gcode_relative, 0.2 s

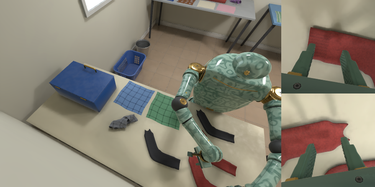R 596 -42 51, 0 -1 -100, -84 -55 0, 45. L 715 164 46, 17 -1 -99, 0 -100 1, 45. Base. Camera 851 -327 960, -51 -23 -83, -42 91 1

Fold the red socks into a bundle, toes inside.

T1 G91 G1 X0.6 Y0.6 Z-7.9
T2 G91 G1 X0.7 Y0.9 Z-8.0
